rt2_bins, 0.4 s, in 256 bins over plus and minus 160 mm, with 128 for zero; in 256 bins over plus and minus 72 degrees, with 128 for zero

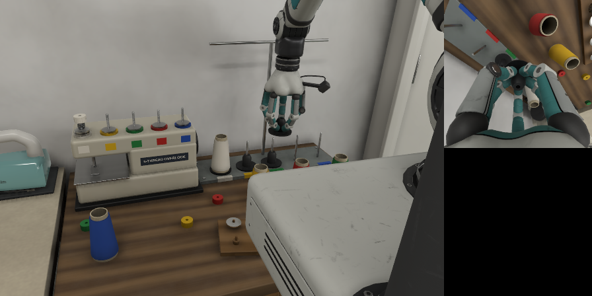R 655 -66 166, 0 0 -100, 11 99 0, 21, tips 0 -17 146, 16 -5 146, 10 16 146, -11 16 146, -17 -6 146. Base. Camera -156 340 524, 86 -26 -44, -28 -96 2

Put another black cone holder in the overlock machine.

0 170 70 117 128 128 128 245 128 128 128 128 128 128 128 128 128 128 127 128 128 128 128 128 128 128
